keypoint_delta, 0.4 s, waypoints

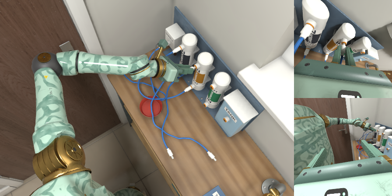R 102 736 -72, -61 7 79, 79 -3 61, 110. L 103 868 478, 82 52 22, 47 -41 -78, 14. Base. Camera 1103, -5 92 39, 100 6 0

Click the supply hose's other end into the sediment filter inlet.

R501500500 L506501505495507508508495486 B500500500
